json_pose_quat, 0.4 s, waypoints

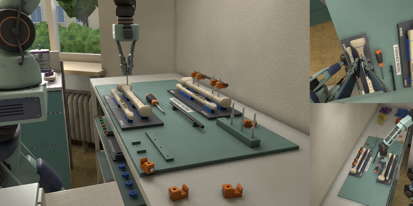R 412 271 148, 0 0 -100, 100 -4 0, 11. Base. Camera 131 -843 357, 32 90 -29, 94 -34 0
{"arm": {"position": [0.412, 0.271, 0.148], "rotation": [0.000, -0.720, -0.694, -0.001], "gripper": 0.011}, "base": [0.000, 0.000, 0.000]}

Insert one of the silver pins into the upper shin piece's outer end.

{"arm": {"position": [0.411, 0.270, 0.140], "rotation": [-0.005, -0.719, -0.695, 0.005], "gripper": 0.006}}
